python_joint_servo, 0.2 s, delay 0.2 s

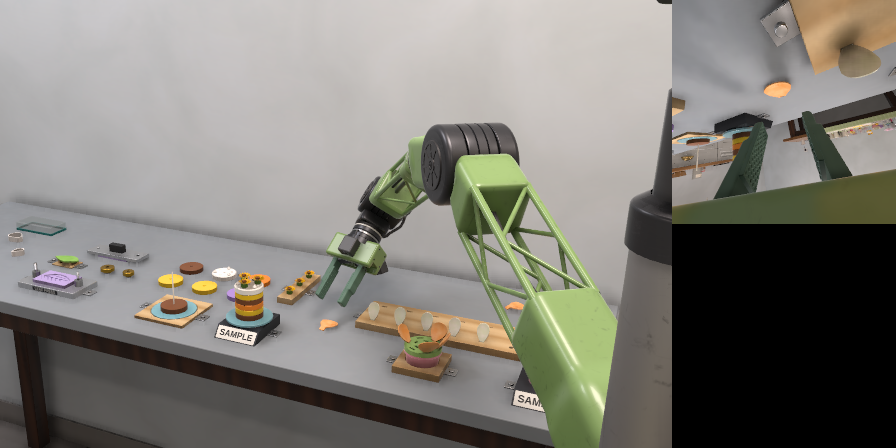R joints -4 62 58 36 93 42, 994 201 56, -49 55 -68, -74 -67 -1, 46. Torso joints 571. Base. Camera -390 433 695, 93 -16 -32, -17 -99 2
arm.servo_j([-0.064, 1.087, 1.012, 0.620, 1.617, 0.740])
arm.gripper.move(0.046)
torso.move(0.571)
base.move(0.000, 0.000, 0.000)

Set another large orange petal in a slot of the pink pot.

arm.servo_j([-0.116, 1.027, 1.107, 0.412, 1.395, 0.712])
